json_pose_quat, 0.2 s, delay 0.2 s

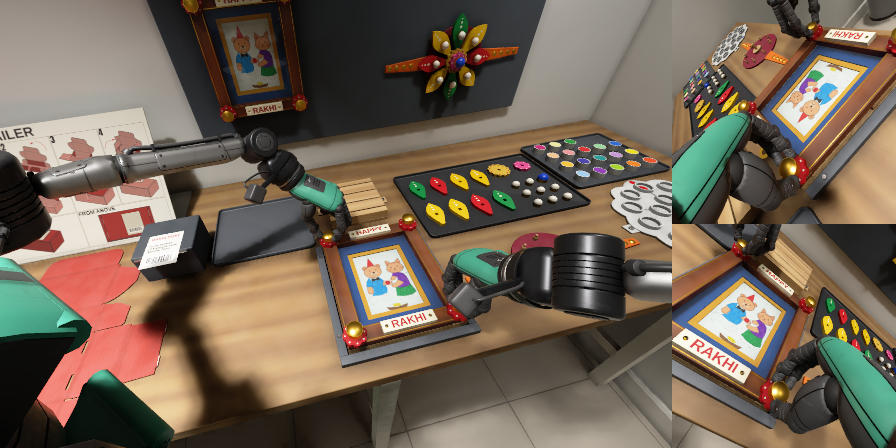R 450 23 59, -1 0 -100, 75 67 -1, 16, tips 13 30 124, 25 61 125, 5 62 125, -10 43 56, -22 42 51. L 493 300 59, 1 0 -100, -41 91 0, 17, tips 15 -29 124, 24 -61 125, 5 -62 125, -10 -43 56, -22 -41 51. Base. Head 30 35. Camera 141 44 479, 62 41 -67, 49 -87 -7
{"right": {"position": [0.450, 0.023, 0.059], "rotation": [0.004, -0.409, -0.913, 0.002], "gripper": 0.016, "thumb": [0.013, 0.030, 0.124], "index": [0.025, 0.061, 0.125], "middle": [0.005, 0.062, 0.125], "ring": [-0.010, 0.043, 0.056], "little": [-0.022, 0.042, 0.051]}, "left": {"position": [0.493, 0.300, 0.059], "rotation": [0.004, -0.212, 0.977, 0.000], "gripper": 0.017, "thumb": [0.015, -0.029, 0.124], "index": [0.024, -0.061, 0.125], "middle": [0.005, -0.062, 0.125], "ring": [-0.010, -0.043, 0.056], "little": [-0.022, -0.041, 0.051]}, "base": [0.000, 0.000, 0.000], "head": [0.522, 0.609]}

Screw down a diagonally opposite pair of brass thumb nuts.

{"right": {"position": [0.453, 0.023, 0.059], "rotation": [-0.001, -0.790, -0.614, -0.002], "gripper": 0.002, "thumb": [0.020, 0.058, 0.113], "index": [0.021, 0.048, 0.121], "middle": [0.005, 0.050, 0.120], "little": [-0.021, 0.041, 0.051]}, "left": {"position": [0.493, 0.299, 0.060], "rotation": [0.002, 0.272, 0.962, 0.000], "gripper": 0.002, "thumb": [0.016, -0.052, 0.116], "index": [0.022, -0.049, 0.121], "middle": [0.006, -0.054, 0.121], "little": [-0.021, -0.041, 0.051]}, "head": [0.522, 0.608]}
